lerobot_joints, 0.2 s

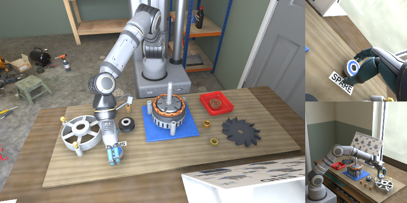R joints 12 36 -21 81 47 39 -57, 584 -205 35, 0 0 -100, 100 0 0, 61, tips 13 3 105, 20 76 106, 5 76 105. Torso joints 405. Base. Camera 913 -127 527, -74 10 -67, 14 99 -1
{"j1.pos": 12.3, "j2.pos": 36.0, "j3.pos": -21.5, "j4.pos": 80.6, "j5.pos": 46.9, "j6.pos": 39.3, "j7.pos": -56.8, "grip.pos": 75, "thumb_x.pos": 12.5, "thumb_y.pos": 2.8, "thumb_z.pos": 104.7, "index_x.pos": 20.1, "index_y.pos": 76.4, "index_z.pos": 105.6, "middle_x.pos": 5.0, "middle_y.pos": 76.0, "middle_z.pos": 105.1, "t1.pos": 405.3, "forward.pos": 0.0, "left.pos": 0.0, "turn_left.pos": 0.0}

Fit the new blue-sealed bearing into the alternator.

{"j1.pos": 12.3, "j2.pos": 35.9, "j3.pos": -21.5, "j4.pos": 80.6, "j5.pos": 46.9, "j6.pos": 39.3, "j7.pos": -56.8, "grip.pos": 69, "thumb_x.pos": 12.5, "thumb_y.pos": 5.8, "thumb_z.pos": 104.7, "index_x.pos": 20.1, "index_y.pos": 73.8, "index_z.pos": 105.6, "middle_x.pos": 5.0, "middle_y.pos": 72.0, "middle_z.pos": 105.0, "t1.pos": 405.3, "forward.pos": -0.1, "left.pos": -0.1, "turn_left.pos": 0.0}
